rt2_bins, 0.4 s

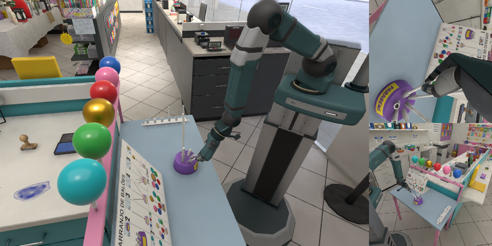R 410 -297 13, -13 -57 -81, 95 15 -26, 0, tips 16 36 124, 16 55 126, 6 44 68. Base. Camera 978 -18 673, -67 -43 -60, -55 83 3

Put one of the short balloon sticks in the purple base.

0 126 122 119 128 128 125 255 128 128 128 128 128 128 128 128 128 128 128 128
